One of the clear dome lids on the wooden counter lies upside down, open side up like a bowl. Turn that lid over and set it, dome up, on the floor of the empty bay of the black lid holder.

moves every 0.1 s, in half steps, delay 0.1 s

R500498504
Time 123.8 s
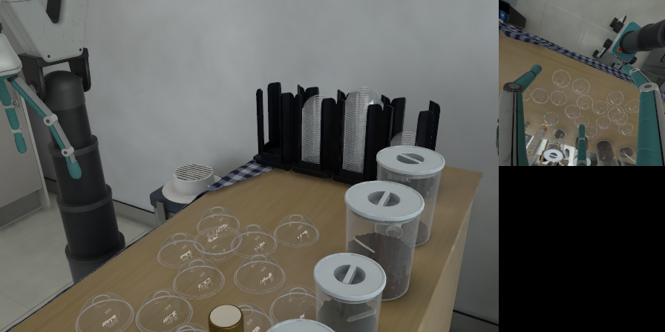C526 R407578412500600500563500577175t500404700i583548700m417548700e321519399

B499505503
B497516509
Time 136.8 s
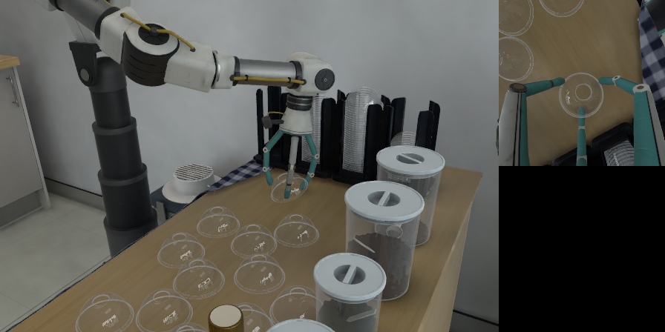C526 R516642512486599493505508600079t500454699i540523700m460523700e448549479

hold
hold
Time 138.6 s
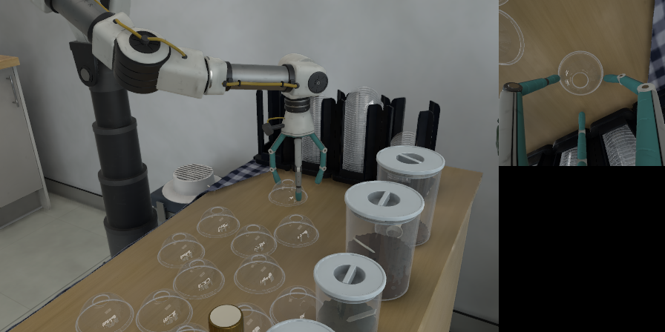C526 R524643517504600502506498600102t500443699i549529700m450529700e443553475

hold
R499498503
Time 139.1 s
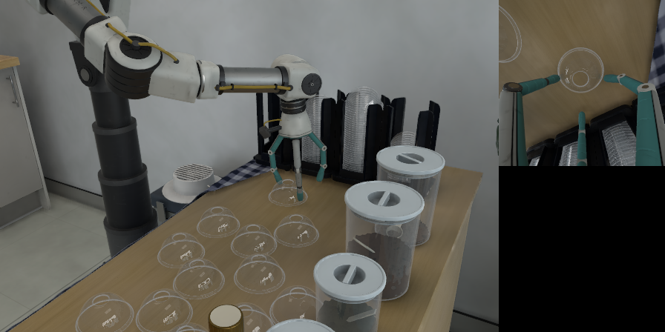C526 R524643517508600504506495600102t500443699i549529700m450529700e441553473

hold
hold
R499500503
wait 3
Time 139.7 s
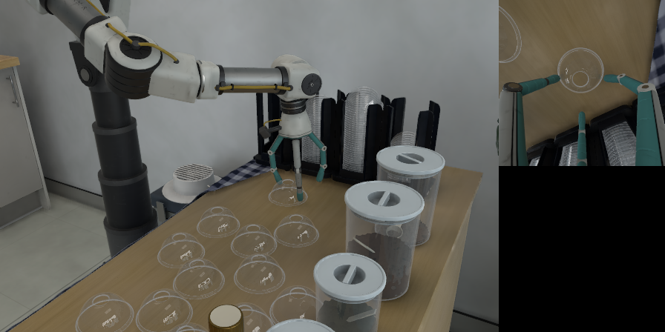C526 R524643517507600504506495600102t500443699i549529700m450529700e441553473

R496498500t500503500i498499500m502498500
R495498498t500509500i493496500m507496500
R492498497t500513500i490494500m510494500
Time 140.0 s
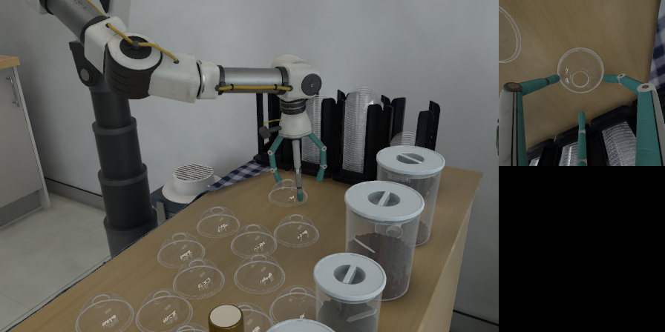C526 R524643517508600504506495600101t500443699i549529700m451529700e441554473

R492500497t500511500i490494500m510494500
R490500498t500502500i496496500m503498500
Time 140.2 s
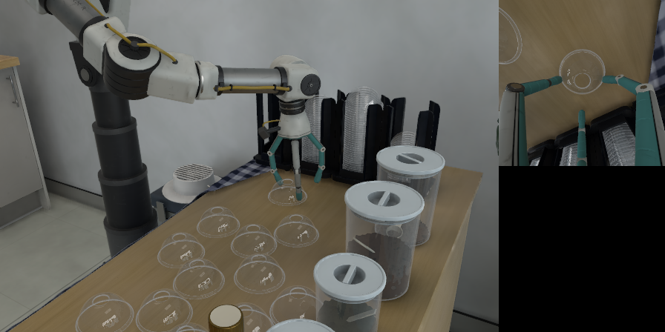C526 R523643516508600504506495600087t500451699i544527700m458524700e440554472

R490500498t500502500i494493500m502499500
hold
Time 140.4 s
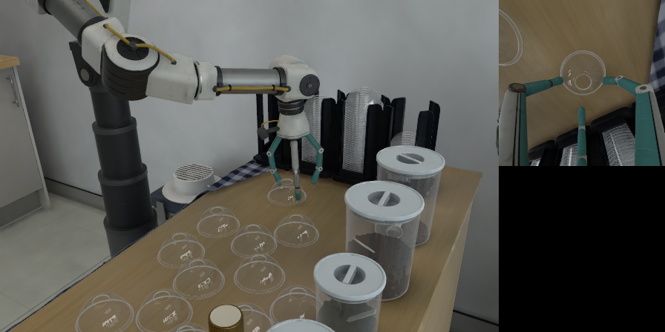C526 R522643516508600504506495600085t500451699i543528700m461523700e440554471

Rt500508499i492491499m505497499
hold
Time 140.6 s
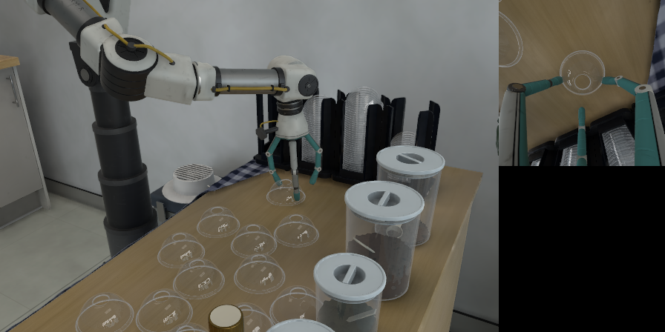C526 R522643516508600504506495600084t500450699i542527700m461522700e439554471

hold
hold
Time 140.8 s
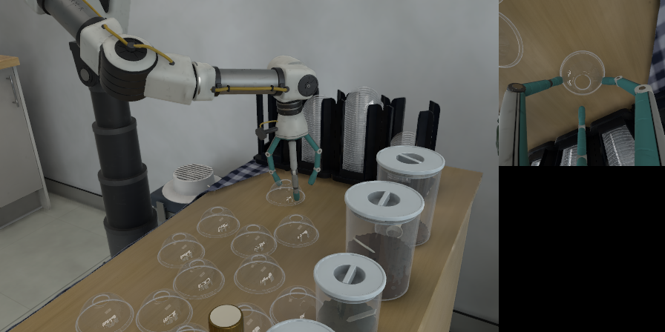C526 R522643515507600504506495600080t500452699i542527700m465520699e439554471

hold
R499492503
R499486503
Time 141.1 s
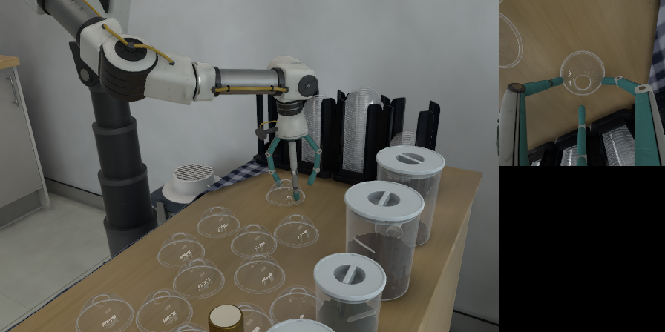C526 R522644515507600504506495600079t500452699i542527700m465520699e439554471

R501478502i494491499
R501474502
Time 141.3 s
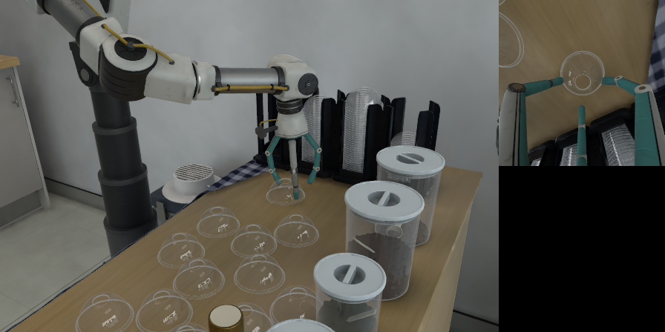C526 R522642516507600504506495600079t500452699i542527700m465520699e439554470

R501476502
R499480503
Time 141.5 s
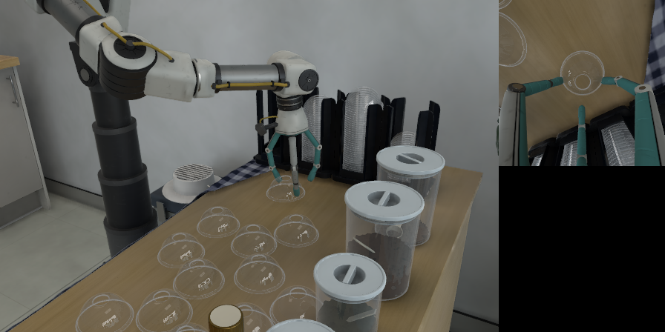C526 R522640515508600504506495600079t500452699i542526700m465520699e439552469

hold
hold
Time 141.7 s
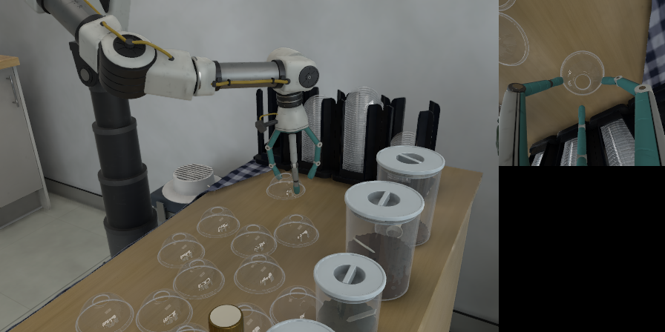C526 R522638515508600504506495600079t500452699i542526700m465520699e439552469

hold
R494486507500498500500
R488472512500494500500
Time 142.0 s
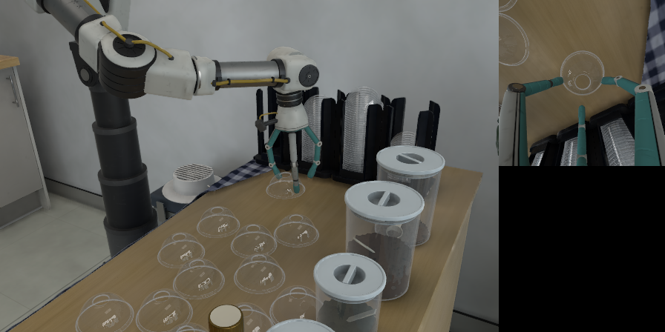C526 R522638515508600504506495600079t500452699i542526700m465520699e440552469

R479450521499486498500
R472430529500480500500
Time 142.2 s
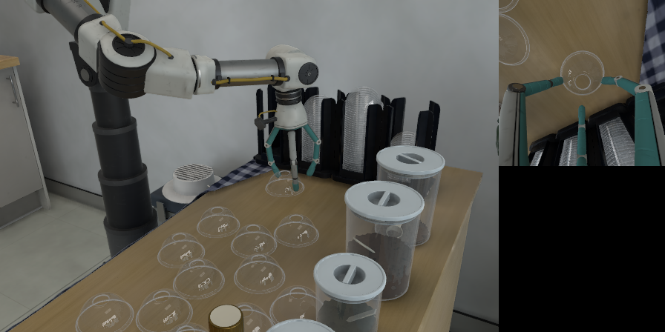C526 R521636516507600504505495600079t500452699i542526700m465520699e439552468

R464412537500476500500
R460402541500472500500t500506500i495491499
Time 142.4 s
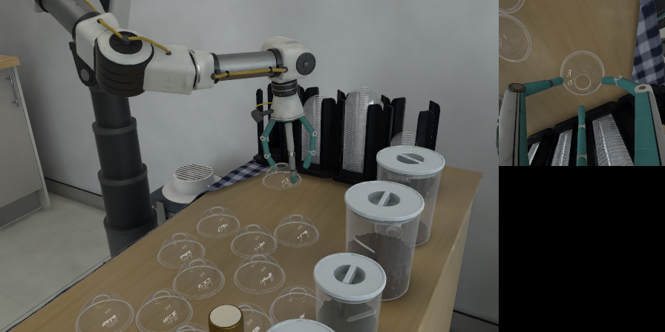C526 R519631518508600505499496600079t500452699i542526700m465520699e439550466

R456396543498470501500
R456394543499470503500
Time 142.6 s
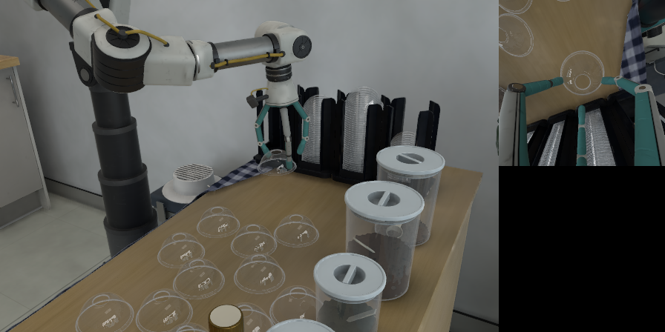C526 R514620523508600505488496599079t500452699i543526700m465520699e439545463

R457394545499470503500
R458396546501470502500
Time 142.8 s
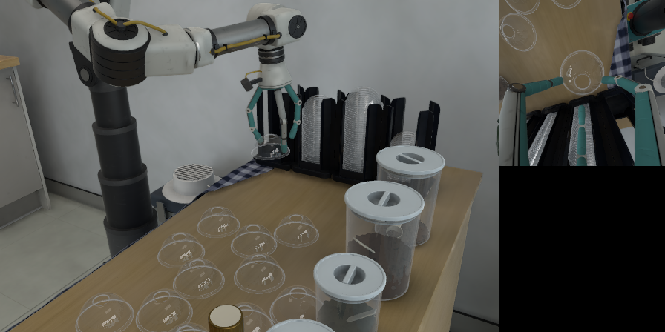C526 R511613525507600505481496598079t500452699i543525700m465520699e440544462

R461400549501472502500
R466406554501474502500
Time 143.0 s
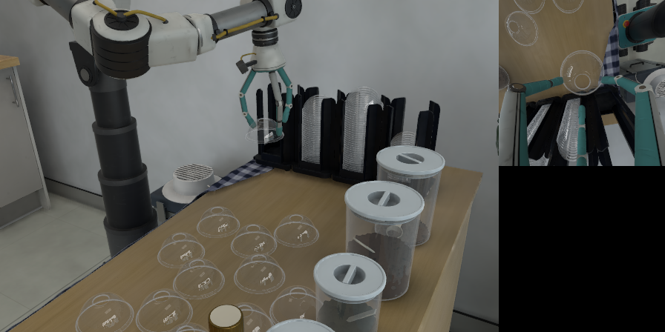C526 R508604529506600506472496596079t500452699i543525700m465520699e441540461

R476410567500476500500
R486416577500480500500
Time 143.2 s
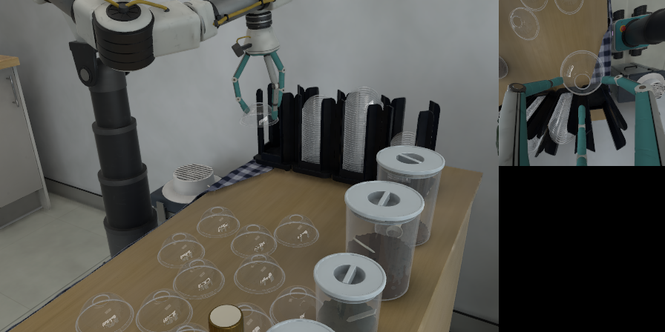C526 R504595534506600507464496593079t500452699i543525700m465520699e444537462

R501432588500484500500
R517448592499488503500e558458561
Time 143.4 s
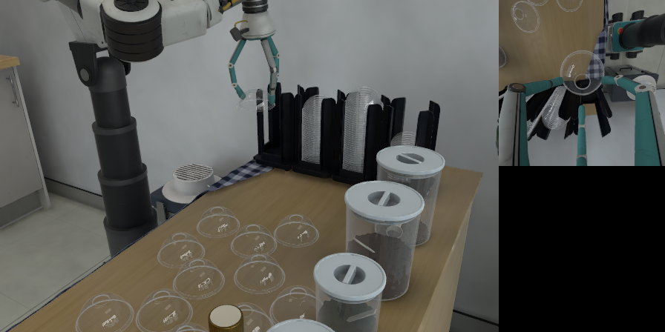C526 R503587540506600507458496591079t500452699i543525700m465520699e448533465

R532468591501492502500e557452564
R539484583500496500500
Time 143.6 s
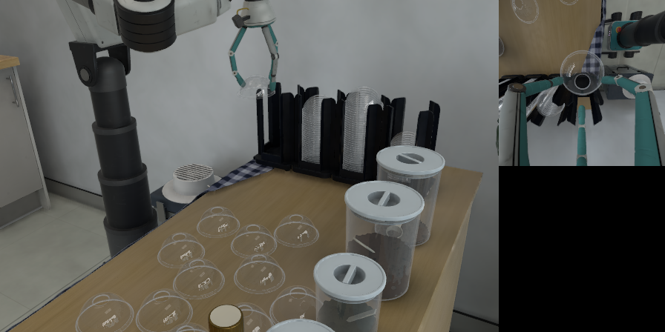C526 R504582548505600507454496589079t500452699i543525700m465520699e453530471

R533494566
R524498546
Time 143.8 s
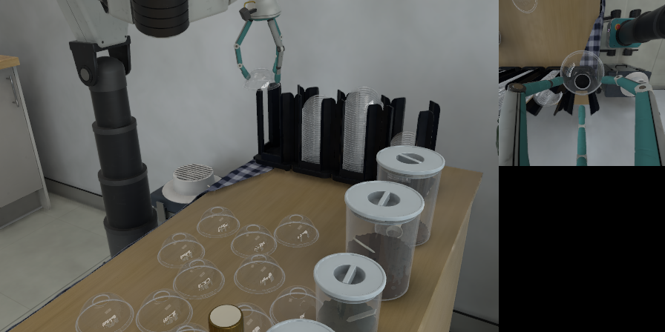C526 R507580556504600507453495588079t500452699i543525700m465520699e458526477

R514498524
R505500511
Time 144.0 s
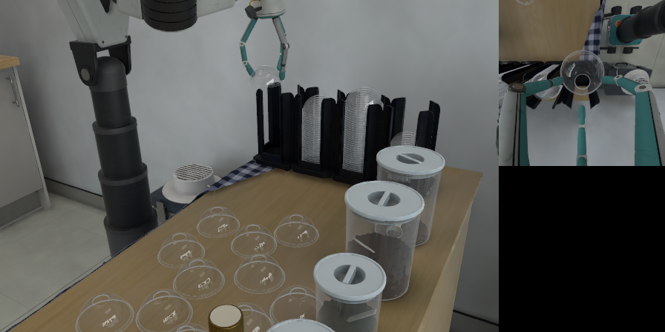C526 R510580560504600507452496588079t500452699i543525700m465520699e461525481

hold
hold
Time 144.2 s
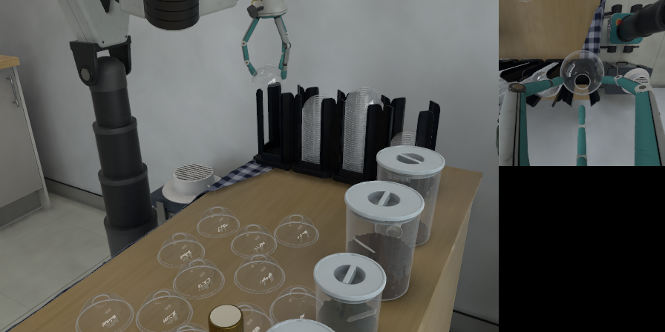C526 R511580562504600507452496588079t500452699i543525700m465520699e461525482

R499498503
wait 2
R507500514
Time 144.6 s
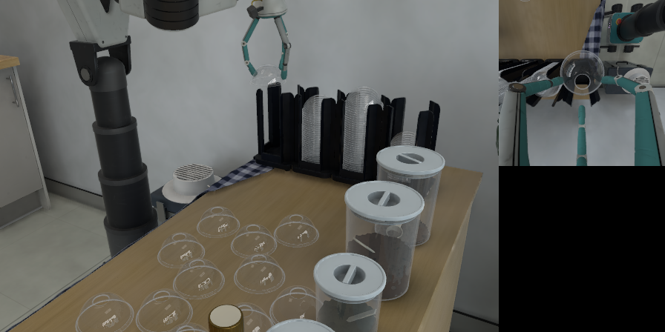C526 R511580562505600508452496588079t500452699i543525700m465520699e461525482

R515502528
R528502545
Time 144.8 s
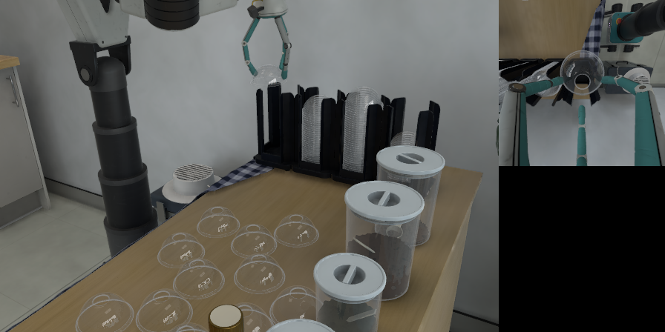C526 R511580563505600508452495588079t500452699i543525700m465520699e461525482

R534504553
R534508553
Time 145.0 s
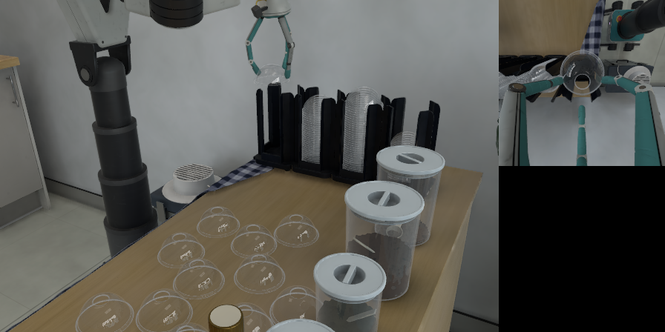C526 R514581566504600508453495588079t500452699i543525700m465520699e463524486

R528516546i493493499
R519530531
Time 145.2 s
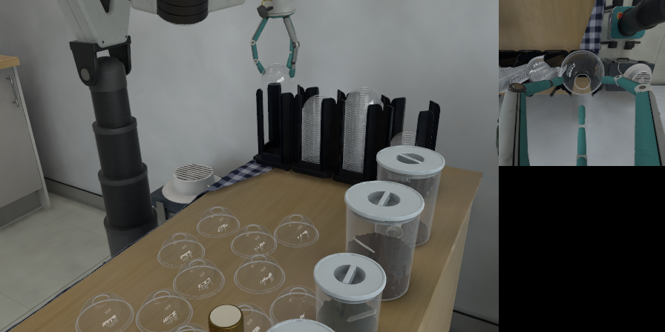C526 R518582572504600507452495588079t500452699i543525700m465520699e465524494

R509544520
R502556508
